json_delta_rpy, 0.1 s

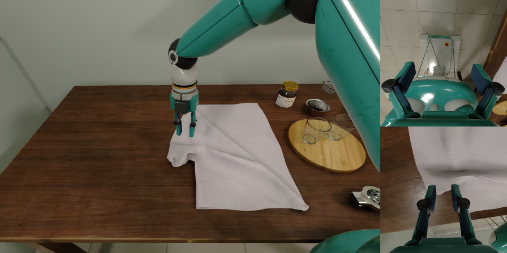R 379 -551 89, 0 12 -99, -98 21 2, 28. L 437 -36 232, 0 0 -100, 0 -100 0, 96. Camera 357 -134 506, 1 -72 -69, -100 0 -1

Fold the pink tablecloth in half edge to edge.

{"right": {"position": {"x": -19.1, "y": 11.8, "z": 0.8}, "rotation": {"roll": 2.0, "pitch": -0.1, "yaw": 1.1}, "grip": 0.32}}
